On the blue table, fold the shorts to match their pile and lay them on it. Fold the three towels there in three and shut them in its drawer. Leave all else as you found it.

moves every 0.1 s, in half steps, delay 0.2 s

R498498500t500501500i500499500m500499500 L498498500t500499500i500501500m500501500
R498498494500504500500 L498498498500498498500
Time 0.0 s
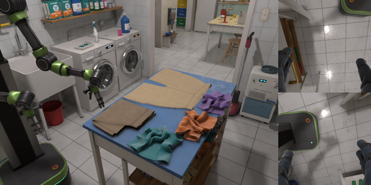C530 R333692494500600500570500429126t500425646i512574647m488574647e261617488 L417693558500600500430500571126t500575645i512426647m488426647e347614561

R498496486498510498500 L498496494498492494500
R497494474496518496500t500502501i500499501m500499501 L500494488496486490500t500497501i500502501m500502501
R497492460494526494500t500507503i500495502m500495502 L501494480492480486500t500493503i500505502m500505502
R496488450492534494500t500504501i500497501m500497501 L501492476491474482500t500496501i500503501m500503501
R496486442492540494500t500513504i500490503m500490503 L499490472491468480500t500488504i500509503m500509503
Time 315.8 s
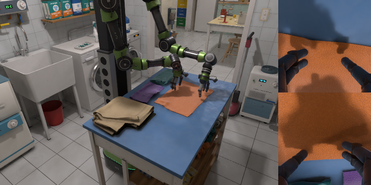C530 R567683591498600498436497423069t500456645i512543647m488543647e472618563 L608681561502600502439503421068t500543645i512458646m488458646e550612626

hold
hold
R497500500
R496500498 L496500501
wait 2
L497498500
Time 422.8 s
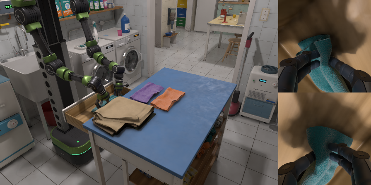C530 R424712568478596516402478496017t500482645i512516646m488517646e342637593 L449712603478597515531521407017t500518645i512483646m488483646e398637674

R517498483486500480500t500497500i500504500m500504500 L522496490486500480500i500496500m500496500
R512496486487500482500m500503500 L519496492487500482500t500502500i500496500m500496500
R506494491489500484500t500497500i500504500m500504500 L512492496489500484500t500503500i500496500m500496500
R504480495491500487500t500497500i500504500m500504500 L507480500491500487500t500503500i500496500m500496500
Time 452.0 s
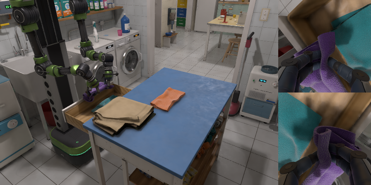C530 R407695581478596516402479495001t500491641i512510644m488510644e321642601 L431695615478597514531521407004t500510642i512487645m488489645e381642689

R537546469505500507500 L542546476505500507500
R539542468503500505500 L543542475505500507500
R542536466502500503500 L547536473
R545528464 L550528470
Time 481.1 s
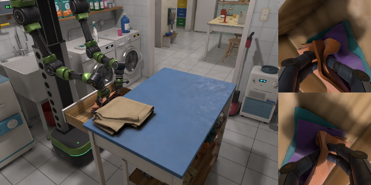C530 R425704566475595518403476496003t500490642i512512645m488510645e343637590 L449704605475595517531524408004t500510642i512487645m488489645e397638673

R500498493495500493500t500491503i500506501m500508501 L506498501495500493500t500509503i500495501m500493501
R503498491490500490500t500489503i500508501m500510501 L507498500492500488500t500511503i500494501m500492501
R511498488489500484500t500489503i500509502m500511502 L515498494489500484500t500511502i500491501m500490501
R516498484486500480500t500493501i500506501m500506501 L520496491488500482500i500494501m500494501
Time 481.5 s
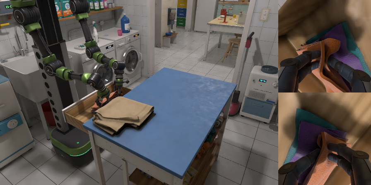C530 R426704565478596516402478496017t500482645i512516646m488516646e341638590 L450705605478596514532521408017t500518645i512483646m488483646e396639674

R519496482486500480500t500496500i500505500m500505500 L524496489486500480500t500505500i500495500m500495500
R516498481486500480500t500497500i500504500m500503500 L524498489486500480500t500503500i500496500m500496500
R514494485488500482500t500497500i500504500m500504500 L519496492488500482500t500503500i500496500m500496500
R508488490489500484500t500496500i500504500m500504500 L514488495489500484500t500503500i500496500m500496500
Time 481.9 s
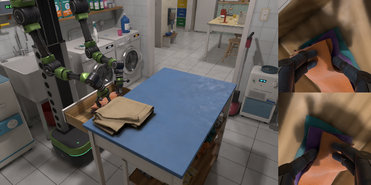C530 R428704563487599509401487497030t500475646i512523647m488523646e339639591 L454704603487599508533512406031t500525646i512477647m488477647e394639676

R504476495491500487500t500496500i500505500m500505500 L507476500491500487500t500504500i500496500m500496500
R501462497493500490500t500497500 L502462503493500490500
R499450498495500493500t500496500i500505500m500504500 L501450502494500492500t500504500i500496500m500496500
R496446498495500496500t500496500m500503500 L499446503
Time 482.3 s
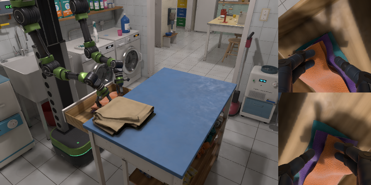C530 R430701561497600503400497498041t500471646i512529647m488529647e335640593 L456701602496600502534503406041t500530646i512472647m488472647e391640679

R496444498t500495500i500505500m500505500 L499444506498500497500t500505500i500495500m500495500
R494440499499500498500i500503500 L499440506t500503500
R493436500499500498500t500495500i500505500m500505500 L497436507499500498500t500505500i500495500m500495500
R491432501 L495432506
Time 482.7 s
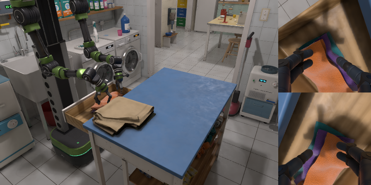C530 R430694560499600501400499498049t500466646i512533647m488532647e334640594 L456694603498600500534501406049t500534646i512468647m488468647e390641680

R491434501499500498500t500496500i500505500m500505500 L495434506499500498500t500505500i500495500m500495500
R492438503t500497500 L496438508
R492450503t500497500i500503500m500503500 L496450508t500503500i500497500m500497500
R494462502 L496462505m500498500
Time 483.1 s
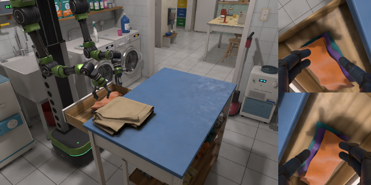C530 R429683560500600500400500498059t500462646i512538647m488537647e333640594 L456683604499600499534500406058t500539646i512463647m488463647e390641681

R497476502 L497476502
hold
hold
R498498501
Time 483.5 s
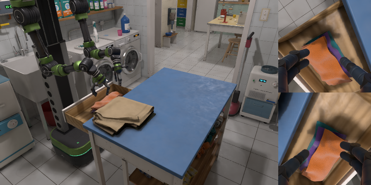C530 R428677560500600500400500498063t500459646i512539647m488539647e333640594 L456677604499600499534500406062t500541646i512461647m488461647e390641680

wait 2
R488498494500496500500t500501500i500499500
R476500483499492498500
R461500468499486498500t500505499i500496500m500496500
R446502457500482500500t500503500m500497500
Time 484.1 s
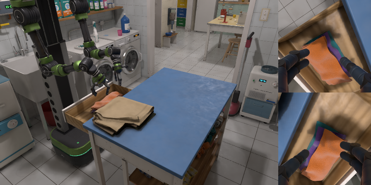C530 R427677559500600500400500496062t500460646i512539647m488539647e333640594 L456677604499600499534500406062t500541646i512461647m488461647e390641680

R435504448500478500500t500506499i500495499m500495499
R427506443500474500500t500514497i500489498m500489498
R423508441500472500500t500503500i500498500m500498500
R422510442500470500500t500508499i500493500m500493500
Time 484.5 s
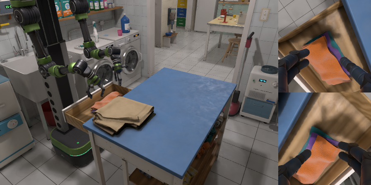C530 R418677551500600500401500484047t500468644i512533646m488533646e328641593 L456677604499600499534500406062t500541646i512461647m488461647e390641680

R422512442500470500500t500497502i500500501m500500501
R423516444500470500500t500500501i500498501m500498501
R429518449498472501500t500498501
R436518457498474501500i500501500m500500501
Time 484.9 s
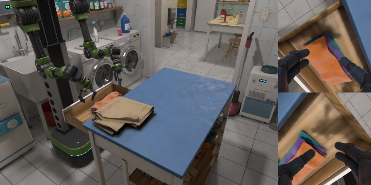C530 R405680542501600500405501468042t500470645i512529646m488530646e325641593 L456677604499600499534500406062t500541646i512461647m488461647e390641680

R448516467498478501500t500504499i500497499m500497499
R461512476501484502500t500501500i500499500m500499500
R477506487m500499500
hold
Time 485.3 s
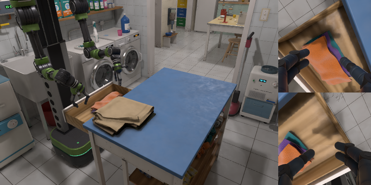C530 R397682536501600500410501456039t500472645i512528646m488528646e324641592 L456677604499600499534500406062t500541646i512461647m488461647e390641680

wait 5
R501500502
hold
hold
hold
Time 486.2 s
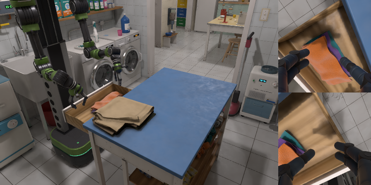C530 R395683534500600501411500454039t500471645i512528647m488528647e324641591 L456677604499600499534500406062t500541646i512461647m488461647e390641680

R491496508497494499500i500499500m500499500
R484492516496486498500
R474490525496478498500t500504499i500497499m500497499
R468488534497470495500t500502500i500498500m500498500
